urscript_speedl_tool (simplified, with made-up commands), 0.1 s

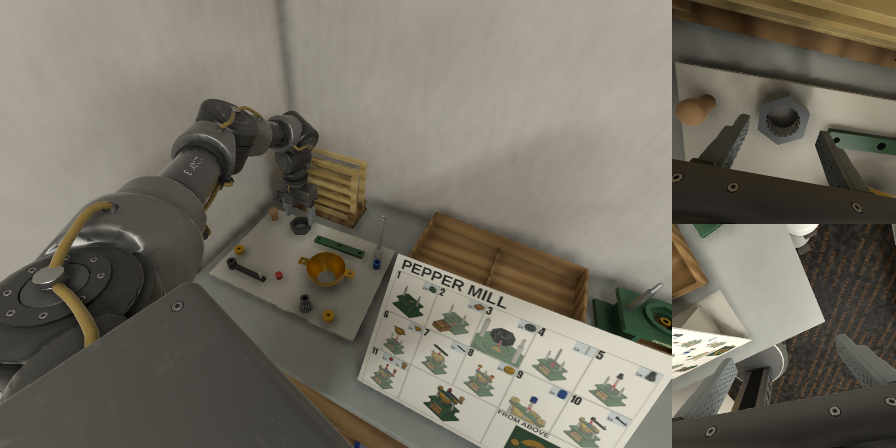R 584 355 18, 0 100 0, 74 0 -67, 110. L -111 633 690, 0 100 -1, 87 0 -49, 74. Base. Head 42 44. Camera 1520, 0 70 72, 100 0 0

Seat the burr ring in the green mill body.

right: speedl(in_tool([0.000, 0.000, 0.000, 0.00, 0.00, 0.00]), a=5)
right: rq_move(0)
left: speedl(in_tool([0.000, 0.000, 0.000, 0.00, 0.00, 0.00]), a=5)
left: rq_move(83)
set_base([0.000, 0.000, 0.00])
set_head([0.00, 0.00])
